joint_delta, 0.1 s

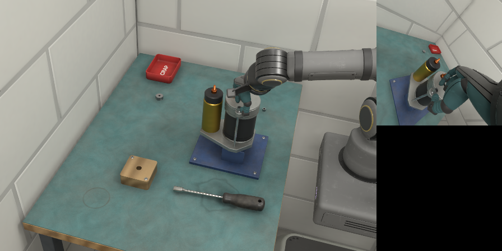R joints 67 -30 81 108 -6 69 79, 407 94 199, 0 0 -100, 46 -89 0, 14, tips 14 21 90, 14 58 91, 5 37 62. Torso joints 466. Base. Camera 320 977 901, 18 -73 -66, -96 -27 4

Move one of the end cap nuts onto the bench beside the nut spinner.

R532487529498511506526496t500501500i500496500m500500500 B500500500
